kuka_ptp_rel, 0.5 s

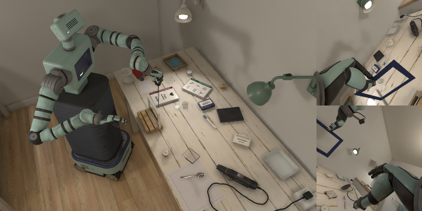R joints -4 58 -6 138 0 -47 86, 461 -295 271, 76 13 -64, 65 -6 76, 73, tips 13 -3 104, 18 82 105, 3 82 106. L joints 98 17 -60 65 95 -132 136, 591 -17 352, 3 1 -100, -87 -50 -3, 0, tips 11 -33 104, 14 -43 105, 5 -37 57. Torso joints 270. Base. Camera 1020 -1120 1462, -25 63 -74, 95 31 -6

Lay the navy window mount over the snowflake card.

R: PTP_REL {A1 -0.44, A2 0.00, A3 0.29, A4 0.41, A5 -0.13, A6 -0.03, A7 0.06}
R: GRIP(73.1)
L: PTP_REL {A1 0.06, A2 0.23, A3 -0.08, A4 0.70, A5 0.55, A6 -0.54, A7 0.77}
L: GRIP(0.6)
SET_base({forward 26.6, left 38.5, turn_left -2.71})
